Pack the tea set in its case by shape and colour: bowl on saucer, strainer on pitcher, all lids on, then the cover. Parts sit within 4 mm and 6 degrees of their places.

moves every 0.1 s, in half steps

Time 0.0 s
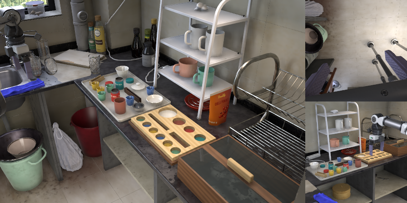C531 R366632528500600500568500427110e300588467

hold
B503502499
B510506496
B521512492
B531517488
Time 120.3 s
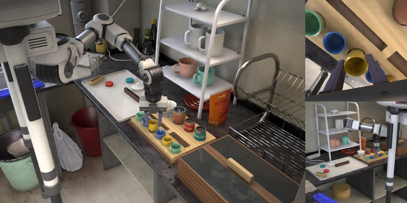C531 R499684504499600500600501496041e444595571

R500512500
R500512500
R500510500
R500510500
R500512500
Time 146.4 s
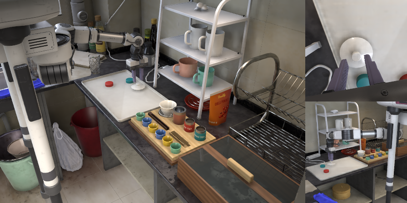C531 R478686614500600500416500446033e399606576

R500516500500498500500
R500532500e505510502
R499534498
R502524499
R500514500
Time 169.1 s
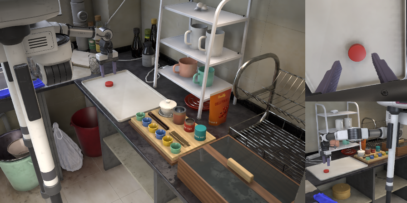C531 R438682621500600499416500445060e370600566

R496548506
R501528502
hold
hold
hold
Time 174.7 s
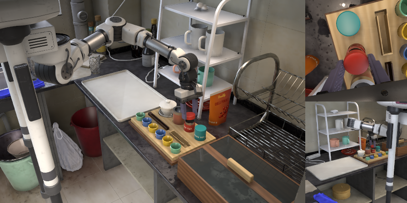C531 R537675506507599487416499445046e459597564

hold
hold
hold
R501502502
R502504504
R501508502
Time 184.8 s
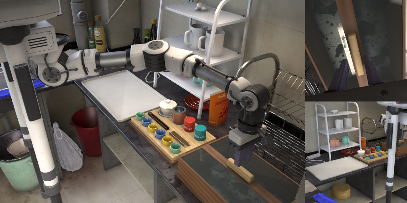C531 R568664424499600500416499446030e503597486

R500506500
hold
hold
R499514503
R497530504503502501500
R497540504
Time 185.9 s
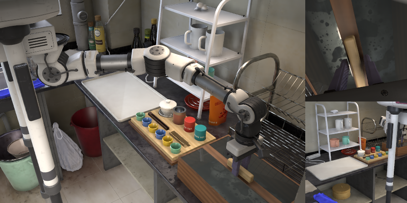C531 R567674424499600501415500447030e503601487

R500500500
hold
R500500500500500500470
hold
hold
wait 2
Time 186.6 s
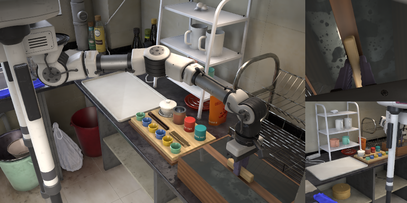C531 R567674424499600501415500447016e503602487

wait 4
R500498500
R500492500
R500478500
R498456501
R495426507
R490404516e492444524
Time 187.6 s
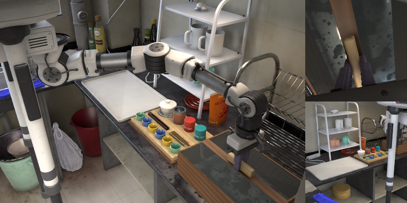C531 R567666425499600501415500447016e503598488

R480398532
R471408550
R462426567e479450581
R453442578e471452592
R449462587e464462600
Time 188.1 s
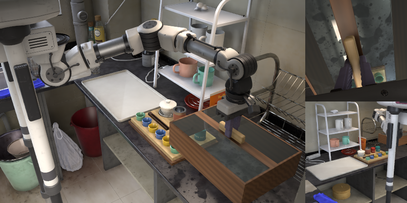C531 R559644439500600500415500447016e498583506

R445478593e458472602
R444488596e453478600
R443494594e449486596
R443498594e449510596
R444498596e445518593
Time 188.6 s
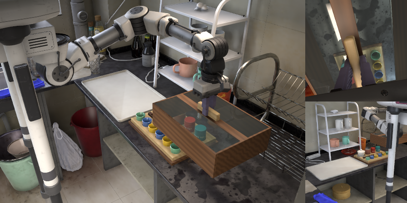C531 R544641464500600500415500447016e485579533

R444498596e439508585
R444498596e428498581
R443500594500498500500e425498574
R443502594e420500570
R445510593e420506563
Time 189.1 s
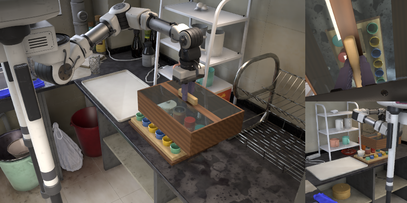C531 R529641489500600500416500446016e466580555

R447520592e419512557
R451540583e426522549
R460556568e440530540
R475568541e469532524
R491570518e493534512
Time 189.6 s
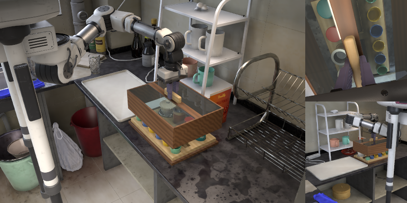C531 R518654509500600500416500446016e449587567

R497556504e504528505
R500534500e508516498
R500514500
hold
hold
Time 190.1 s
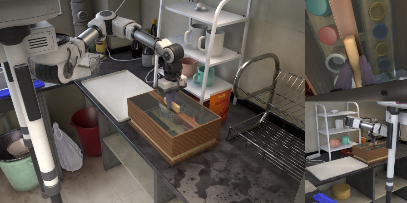C531 R518663509500600500416500446016e449591568

hold
R500498500
R499502498
R499506498500498500500
R498508501
R498508501
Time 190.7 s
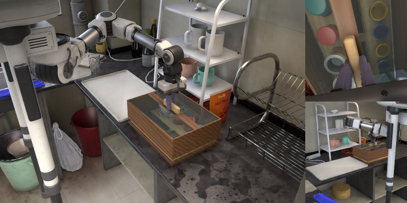C531 R518665509500600500416500445016e450592568

R500506500
R500506500
R500506500
R500506500
R500506500
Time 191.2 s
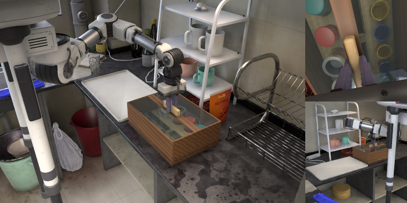C531 R518668509500600500416500445016e450594568

R500508500
R499508498
R499504498
hold
hold
R500496500
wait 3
R500500500500500500524
hold
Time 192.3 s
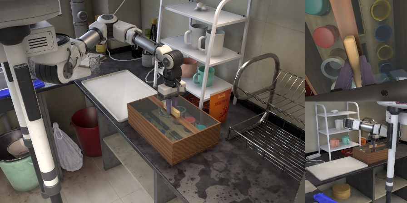C531 R518670509500600500416500445016e450595568

hold
hold
hold
hold
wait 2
R500494500
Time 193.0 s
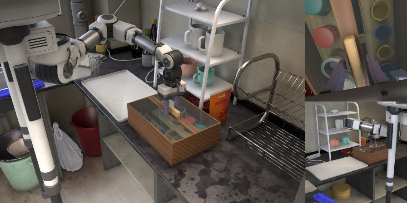C531 R518670509500600500416500445040e450595568

R500482500
R500464500
R499440498
R499426498e493460495
R498430501e492456493
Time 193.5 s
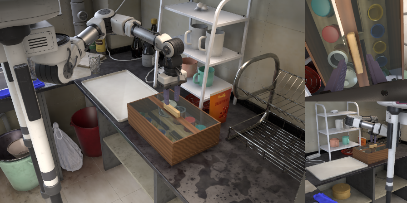C531 R518656509500600500416500445040e449589568

R500442500e493468495
R500458500
R500474500
R500488500
hold
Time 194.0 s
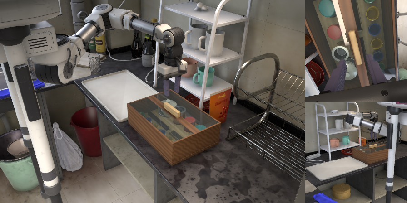C531 R518647509500600500416500445040e448584567

hold
hold
hold
hold
hold
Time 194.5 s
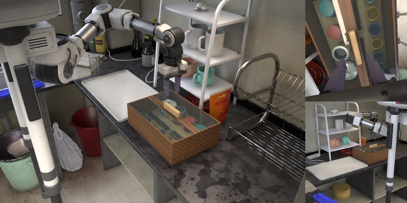C531 R518648509500600500416500445040e448584567

hold
hold
hold
hold
hold
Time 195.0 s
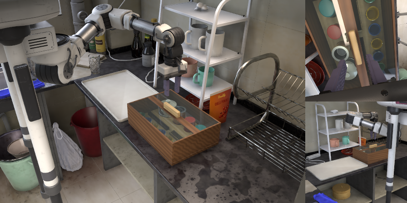C531 R518648509500600500416500445040e448584567

done
